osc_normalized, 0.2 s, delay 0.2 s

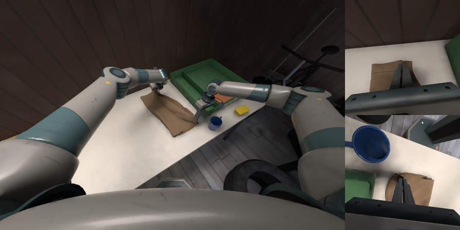R 565 -163 67, -15 24 -96, -57 77 29, 4. L 863 141 57, 43 29 -85, 57 -82 1, 5. Base. Head 0 54. Camera 130 -2 729, 58 0 -82, 0 -100 0

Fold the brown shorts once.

[0.004, -0.006, -0.060, 0.006, 0.011, -0.012, 0.90, -0.001, -0.001, -0.042, 0.007, -0.012, 0.002, 1.00, 0.000, 0.000, 0.000, 0.000, 0.000]
